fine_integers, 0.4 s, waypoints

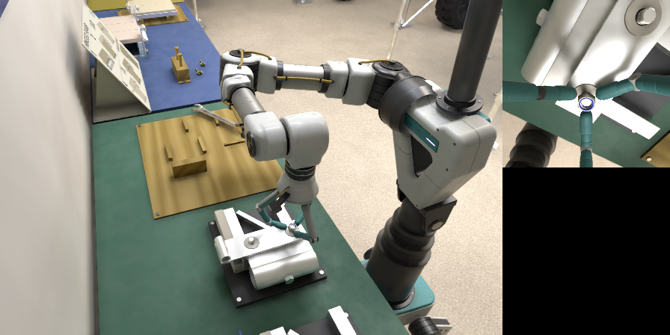R 419 40 58, 0 0 -100, 10 -100 0, 25, tips 0 -19 167, 16 9 167, -16 9 167. Base. Camera 658 509 730, -21 -72 -66, -96 28 0
41853,4032,5771,31371,1556,-53,2454,0,-1864,16730,1625,940,16706,-1611,928,16715,0,0,0

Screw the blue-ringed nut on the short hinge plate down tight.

41817,3964,5796,25956,17699,-37,2469,0,-1876,16737,1540,872,16697,-1552,955,16701,-2,-4,1
